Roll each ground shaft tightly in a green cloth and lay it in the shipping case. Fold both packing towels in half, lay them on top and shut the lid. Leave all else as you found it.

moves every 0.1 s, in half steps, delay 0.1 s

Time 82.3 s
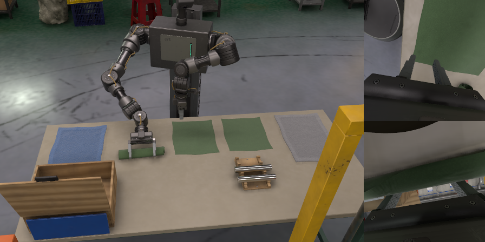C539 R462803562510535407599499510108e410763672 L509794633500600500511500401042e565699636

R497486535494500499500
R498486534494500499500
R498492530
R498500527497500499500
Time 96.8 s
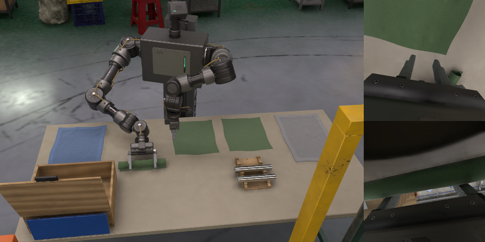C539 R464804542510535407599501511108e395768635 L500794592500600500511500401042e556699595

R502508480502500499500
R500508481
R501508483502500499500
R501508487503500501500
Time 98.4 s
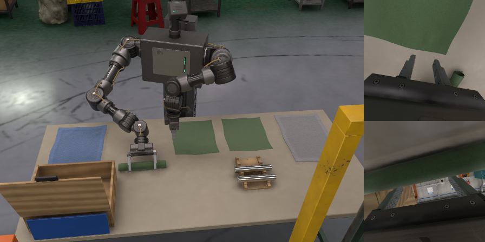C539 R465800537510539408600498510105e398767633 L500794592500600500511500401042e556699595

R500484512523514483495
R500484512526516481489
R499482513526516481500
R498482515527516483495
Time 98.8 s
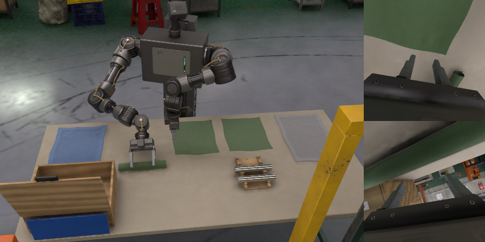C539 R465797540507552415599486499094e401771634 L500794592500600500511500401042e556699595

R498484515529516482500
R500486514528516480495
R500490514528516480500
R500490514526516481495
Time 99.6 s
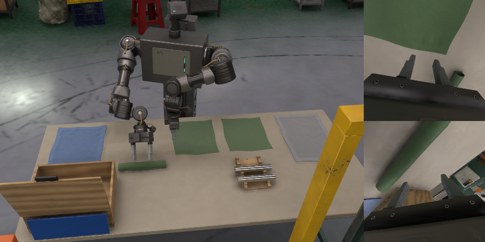C539 R464791545507576436589466469076e426775629 L500794592500600500511500401042e556699595

R497508514520530490500e588518515
R496504512517530489500e553508509
R497500507510520494500e528512511
Re510520512
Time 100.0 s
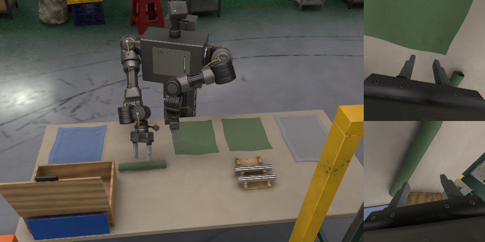C539 R464792547502584445577464448073e445780632 L500794592500600500511500401042e555699595

Re500526514
Re496526517
R500500500e494524516
Re493520514
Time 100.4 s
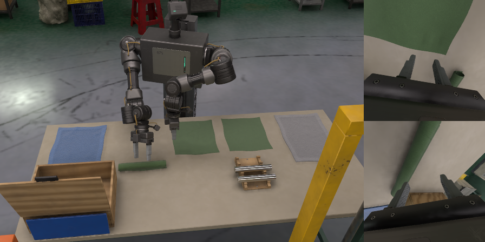C539 R464792547502584446577464447073e447784635 L500794592500600500511500401042e556699595

Re493518512
hold
Re494514509
hold
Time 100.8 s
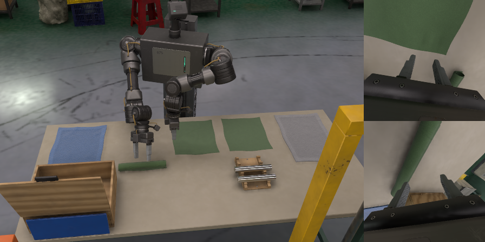C539 R464792547502584446577464447073e446787637 L500794592500600500511500401042e556699595

Re491512508
R499500503503508498497
R499502506510518494500
R498502508514526489500
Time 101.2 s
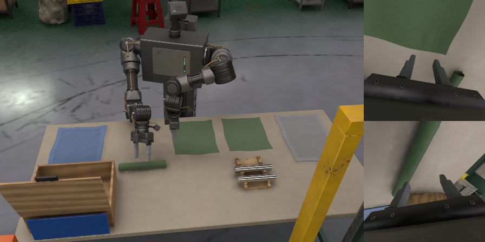C539 R464793547501585447575464444070e444789639 L500794592500600500511500401042e556699595

R499504510516530488500
R499506510516532488495
R498506508517530489500
R498504508516530488497
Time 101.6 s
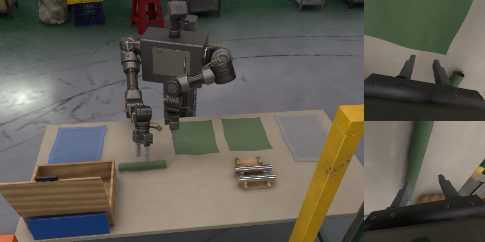C539 R463794549498590457558466426065e445786636 L500794592500600500511500401042e556699595

R499506510516530488500
R501506509516530488497
R501506509517530489500
R501506509516530488497
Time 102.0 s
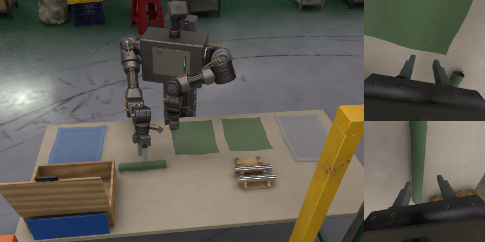C539 R463795551498595468538471412059e447782634 L500794592500600500511500401042e556699595

R501506509516530488500
R500504507516528488500
R500504504515526490500
R500510504512520492500
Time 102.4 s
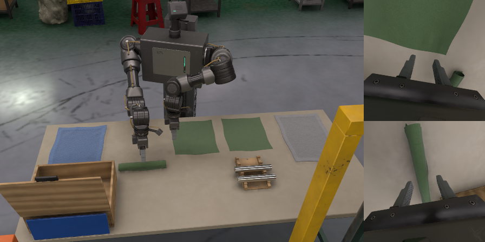C539 R463796552501598479518479404056e448778632 L500794592500600500511500401042e556699595

R501518502
R501520502502504499497
R500512500500500500497
hold
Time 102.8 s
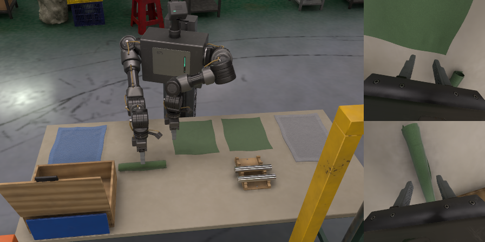C539 R464799553502598483510482402053e449777631 L500794592500600500511500401042e556699595

R500500500
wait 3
R500504500
R500508500
R499514498
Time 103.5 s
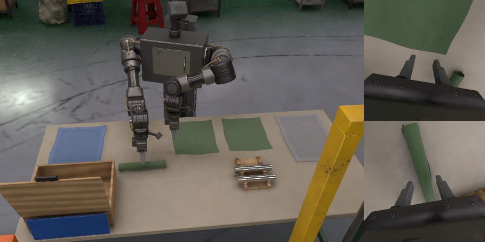C539 R464800553502598482511482402053e449778632 L500794592500600500511500401042e556699595

R501518497
R501524497
R501526497500500500497
R501526497
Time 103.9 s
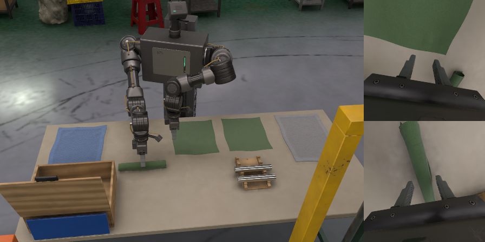C539 R464804552502598482511482402053e449779632 L500794592500600500511500401042e556699595

R501522497
R501516497
R499512498
hold
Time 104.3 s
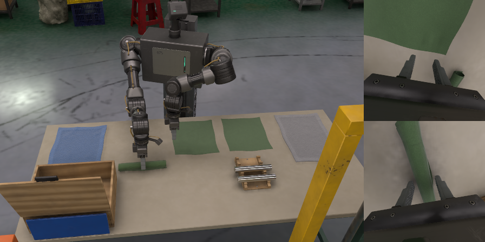C539 R464808551502598482511482402050e449780633 L500794592500600500511500401042e556699595

hold
hold
R500498500500500500492
hold
hold
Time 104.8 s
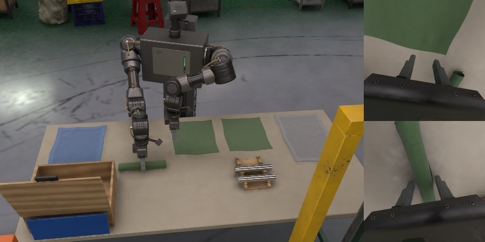C539 R464808551502598482511482402049e449780633 L500794592500600500511500401042e556699595

R501500502
R501500502500500500492
hold
R500500500
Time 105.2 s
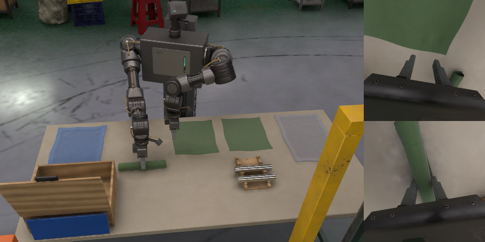C539 R464808552502598482511482402034e449780633 L500794592500600500511500401042e556699595

hold
R500500500500500500490
R500500500500500500490
R500500500500500500490
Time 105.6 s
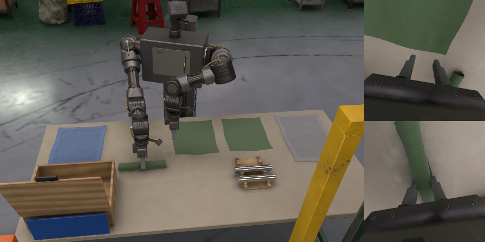C539 R464808551502598482511482402032e449780633 L500794592500600500511500401042e556699595

R500500500500500500490
R500500500500500500490
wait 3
R500496500 L500496500
R500488500e500488500 L500488500e500488500
R500474500e500474500 L500476500e500476500
R501456502e500460500 L501462502e500462500
R501442502e501452497 L500452504e500454500
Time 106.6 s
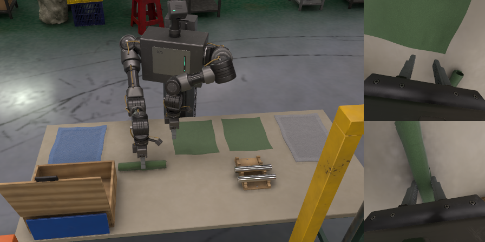C539 R464807551502599483511483402032e449778633 L500792591500600500511500401042e556697595

R501424502e500444496 L500440504e501446502
R499428503e500444496 L499442503e501448502
R499436503e501448497 L500448500e500450500
R499446503e500452500 L501452502e500454500
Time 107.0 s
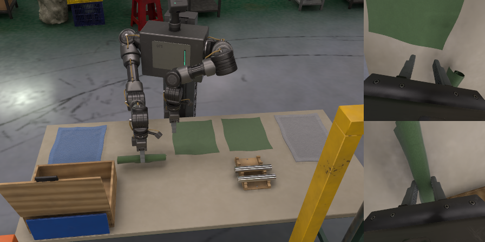C539 R464795551502598483511482402032e449768633 L500781592500600500511500401042e556686595

R501446502e502452499 L501452502e500454500
R501446502e502452499 L499452503e500454500
R502446503e500452500 L499454503e500454500
R501444502e499450498 L499452503e500452500
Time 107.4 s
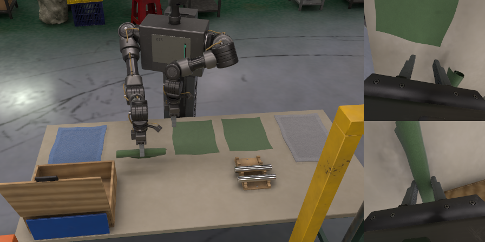C539 R464786551502598483511483402032e449758633 L500771592500600500511500401042e556677595

R501448502e499452498 L501454502e500454500
R499450503e500454500 L501456502e500456500
R499448503e500454500 L501454502e500456500
R499446503e500454500 L499454503e500456500
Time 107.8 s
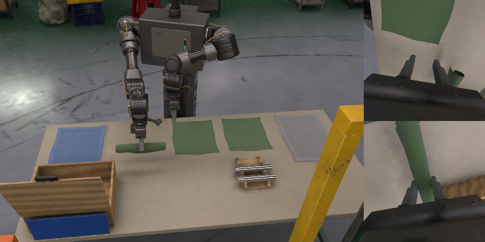C539 R464777551502598483511483402032e449749633 L500762592500600500511500401042e556668595

R501448502e500454500 L499456503e500456500
R501458502e501458502 L500466504e498462497
R501472502e501468502 L502478503e498474497
R499484503 L501490502
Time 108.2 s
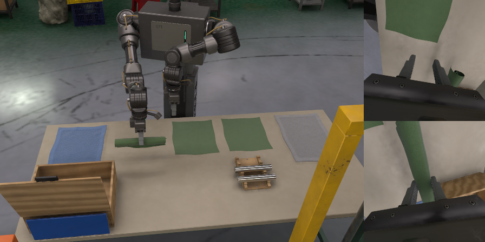C539 R464768551502598483511483402032e449740633 L500754592500600500511500401042e556659595

hold
hold
R501490502
hold
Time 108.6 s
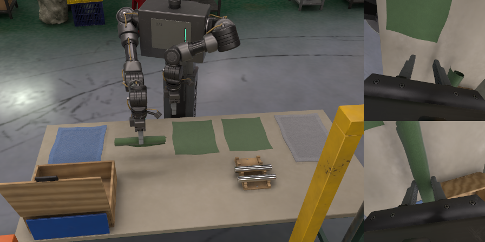C539 R464768551502598483511483402032e449739633 L500753591500600500511500401042e555658595

hold
hold
hold
B502500500
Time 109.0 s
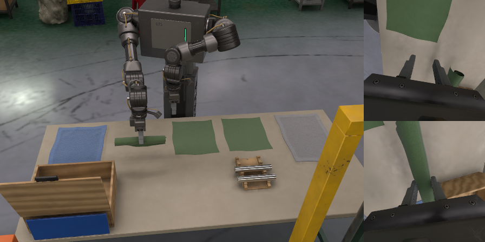C539 R464767551502598483511483402032e449739633 L500753592500600500511500401042e555658595

B504500501
B506500501
B507500502
B508500502
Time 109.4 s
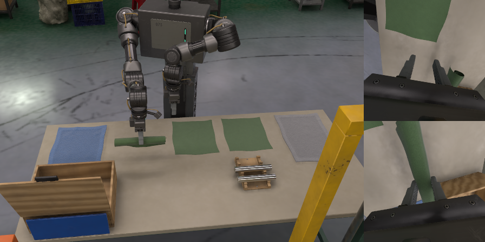C539 R464767550502598483511483402032e449739632 L500753590500600500511500401042e555658593

B509500502
B509500502
B510500502
B510500502
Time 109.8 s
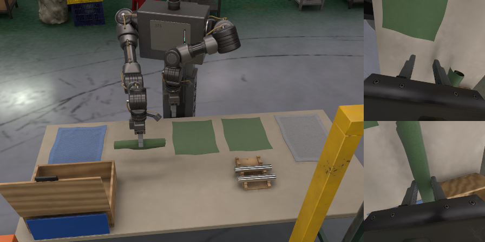C539 R464767546502598483512483402032e448739628 L499753586500600500511500401042e555658590

B510500502
B510500502
B510500502
B508500502
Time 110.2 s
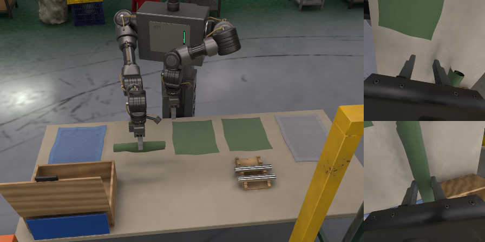C539 R464767541502598483512483402032e448739623 L499753582500600500512500401042e555658586

B507500502
B506500501
B505500501
B504500500
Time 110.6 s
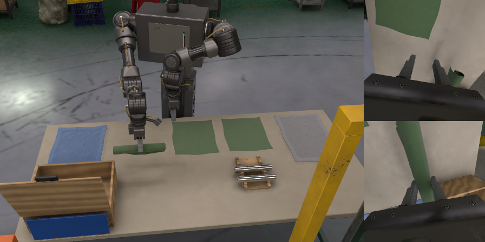C539 R464767538502598483513483402032e448739620 L499753579500600500512500401042e555658583

hold
hold
B501500500
B503500501
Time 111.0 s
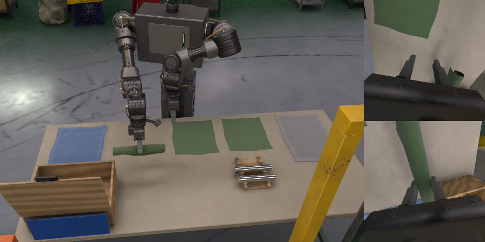C539 R464768537502598483513483402032e447739618 L499753578500600500512500401042e555658582

B505500501
B507500501
B508500502
B508500502
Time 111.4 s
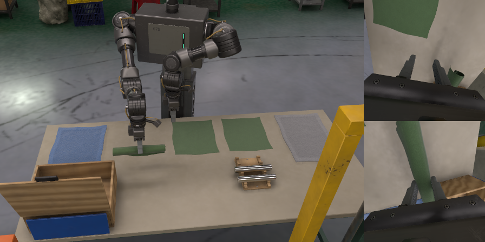C539 R464767535502598483513483402032e447739616 L499753576500600500513500401042e555658580

B509500502
B510500502
B510500502
B510500502
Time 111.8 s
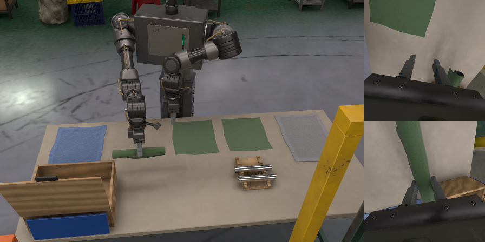C539 R464767531502598483513483402032e447739612 L499753572500600500513500401042e555658577

B510500502
B510500502
B509500502
B508500502
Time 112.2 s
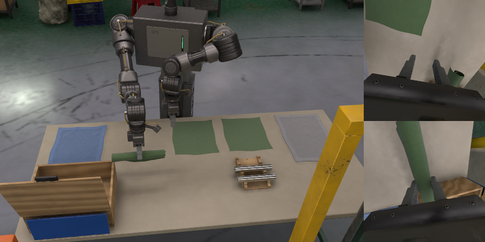C539 R464767526502598483514483403032e447739608 L499753568500600500514500401042e555658573

B506500501
B504500501
B503500500
hold
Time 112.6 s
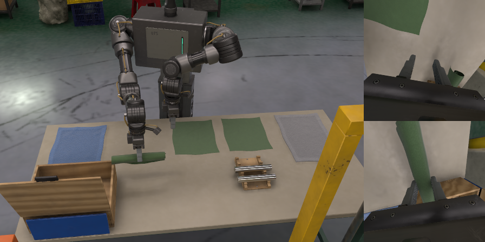C539 R464768523502598483514483403032e446739605 L499753565500600500514500401042e555658571

hold
B502500501
B504500501
B505500501
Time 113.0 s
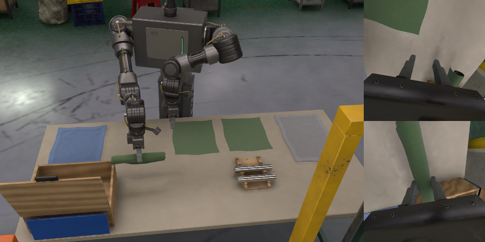C539 R464767523502598483515483403032e446739604 L499753565500600500514500401042e554658570

B506500501
B508500502
B509500502
B509500502
